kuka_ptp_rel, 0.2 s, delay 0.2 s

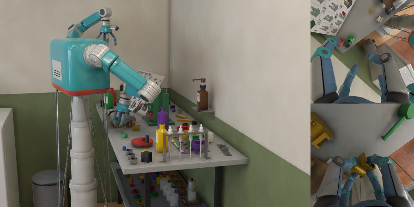R joints 41 43 -81 129 57 -85 -74, 188 -151 42, -21 5 -98, -95 23 21, 24, tips 0 -18 122, 19 0 122, 0 19 122, -18 0 121. L joints 79 89 -36 119 -57 115 -38, 309 347 477, 0 0 -100, -12 -99 0, 26, tips 0 20 123, 65 0 123, 0 -20 123, -66 0 123. Torso joints 590. Base. Camera -707 -2252 646, 46 86 -21, 88 -47 0

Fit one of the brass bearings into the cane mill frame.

R: PTP_REL {A1 0.27, A2 0.09, A3 0.27, A4 0.39, A5 0.43, A6 -0.28, A7 0.23}
R: GRIP(8.1)
R: SET_thumb({thumb_x 0.0, thumb_y 3.6, thumb_z -5.6})
R: SET_index({index_x -3.6, index_y 0.0, index_z -8.6})
R: SET_middle({middle_x 0.0, middle_y -3.5, middle_z -8.6})
R: SET_ring({ring_x 3.5, ring_y 0.0, ring_z -8.5})
L: GRIP(26.0)
